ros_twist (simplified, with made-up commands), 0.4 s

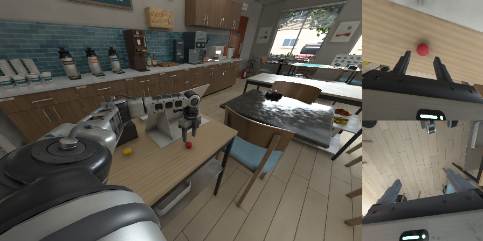R 311 -256 445, 0 0 -100, 0 100 0, 110. L 453 394 75, -1 0 -100, 100 1 -1, 56. Base. Head 48 32. Camera 100 66 480, 57 63 -54, 74 -67 0

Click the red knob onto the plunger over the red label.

right_twist: {linear: {x: 0.000, y: 0.000, z: 0.000}, angular: {x: 0.00, y: 0.00, z: 0.00}}
right_gripper: {position: 0.110}
left_twist: {linear: {x: -0.001, y: 0.000, z: -0.052}, angular: {x: 0.00, y: 0.00, z: 0.00}}
left_gripper: {position: 0.056}
cmd_vel: {linear: {x: 0.000, y: 0.000}, angular: {z: 0.000}}
head: {pan: 0.00, tilt: 0.00}
